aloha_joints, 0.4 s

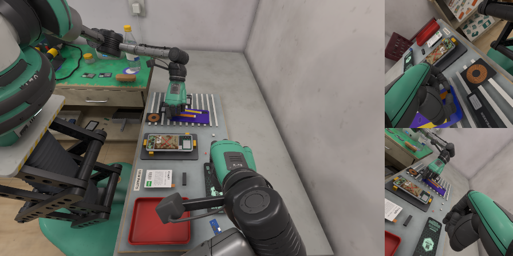R joints 59 40 -34 84 102 -86 -59, 533 -145 181, 0 26 -97, 1 97 26, 0, tips 21 44 81, 18 47 124, 6 44 74, -10 40 66, -22 38 60. L joints 29 47 -28 106 86 -82 -63, 418 169 32, -1 -3 -100, 8 100 -3, 2, tips 17 -34 106, 18 -58 108, 7 -45 62, -10 -43 56, -22 -41 51. Torso joints 218. Base. Camera 457 -335 538, 6 65 -75, 100 -2 6
[0.510, 0.820, -0.481, 1.853, 1.498, -1.435, -1.102, 0.03, 0.017, -0.034, 0.106, 0.018, -0.058, 0.108, 0.007, -0.045, 0.062, -0.010, -0.043, 0.056, -0.022, -0.041, 0.051, 1.031, 0.701, -0.600, 1.474, 1.784, -1.493, -1.031, 0.00, 0.021, 0.044, 0.081, 0.018, 0.047, 0.124, 0.006, 0.044, 0.074, -0.010, 0.040, 0.066, -0.022, 0.038, 0.060, 0.218, 0.000, 0.000, 0.000]

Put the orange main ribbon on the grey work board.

[0.505, 0.817, -0.487, 1.853, 1.488, -1.428, -1.103, 0.00, 0.018, -0.040, 0.103, 0.019, -0.052, 0.105, 0.007, -0.045, 0.063, -0.011, -0.043, 0.055, -0.021, -0.041, 0.051, 1.031, 0.701, -0.600, 1.474, 1.784, -1.493, -1.031, 0.00, 0.021, 0.044, 0.081, 0.018, 0.048, 0.125, 0.006, 0.044, 0.074, -0.010, 0.040, 0.066, -0.022, 0.038, 0.059, 0.218, 0.000, 0.000, 0.000]
